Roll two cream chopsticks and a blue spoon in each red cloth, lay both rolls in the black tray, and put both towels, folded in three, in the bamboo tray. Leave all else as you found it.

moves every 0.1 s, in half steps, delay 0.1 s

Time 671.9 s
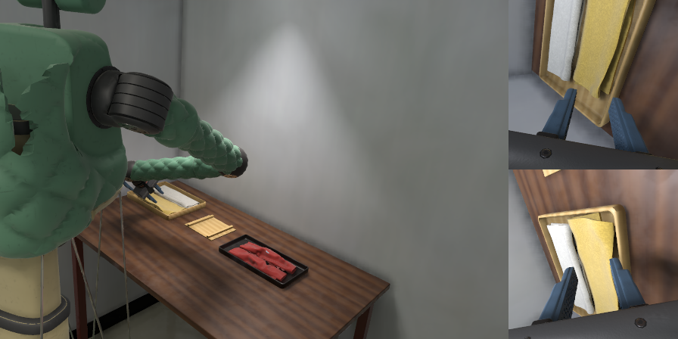C520 R412711700541574552454567442040e492629613 L377711728541575553453567442040e347692574

R500494496 L501494497
hold
hold
R490486485498502501509 L493488486499500503508
R479476466494502505524 L484476472496502504524
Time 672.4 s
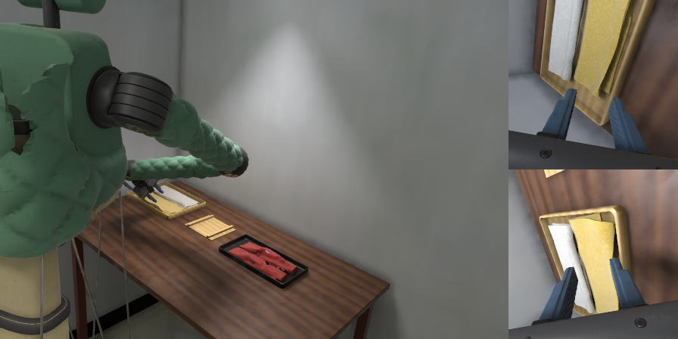C520 R412710700541574552454567442040e493628613 L377710727541575553453567442040e347692574

R470468448490502507500 L476466461490502507500
R465464437488502508525e502502499 L472464453488502508527
R461466430487504509500e499504498 L471466450487502509500
R462470432488504508510e497510495 L471470450487504509510
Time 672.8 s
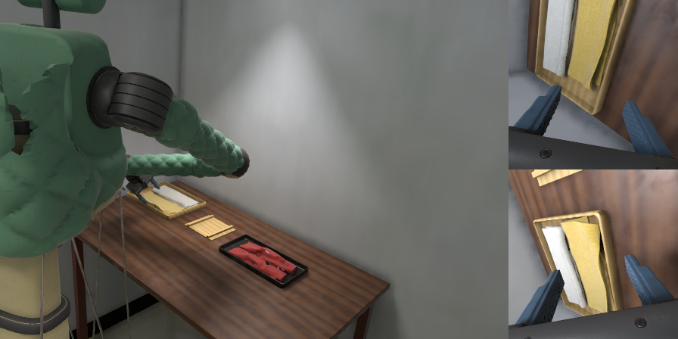C520 R405704690538580547450560438079e494628612 L372704720538579548449561439079e345693571

R463474429488504508500e496514493 L472474452489504510500
R465478428490502507510e497516490 L472478452489502510509
R464480426491502509500e497516490 L474480452491500509500
R465482426491502509507 L477480453490500507508
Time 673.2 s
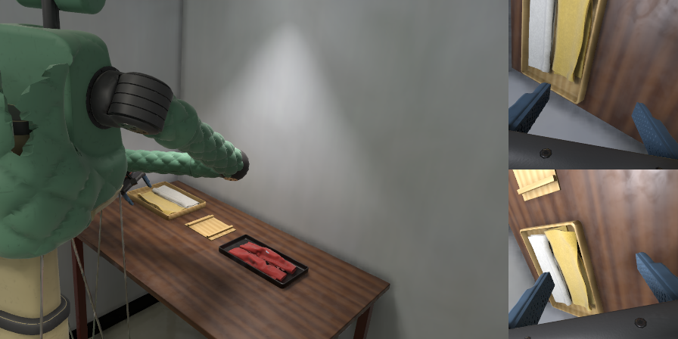C520 R396699675534585539445552435099e494631611 L366699709533586540444552435098e341694568

R472486429492500506500 L481484456492502506500
R475488436494500505504 L481488462493502508504
R480492450494502505500 L485492470
R486494462496502504500 L491494478496500504500
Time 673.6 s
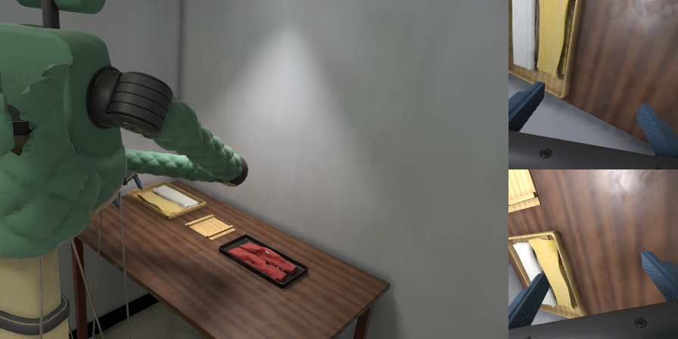C520 R389696660529589534442545432110e493635608 L361696700528589535441545433110e338694565

R494496479 L496496488
hold
R502498499
hold
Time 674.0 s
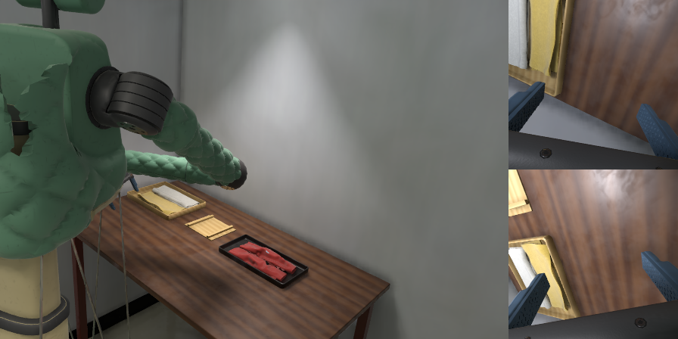C520 R387695655528591532440542432110e493638607 L359695698526591533440542432110e337695563

hold
hold
hold
hold
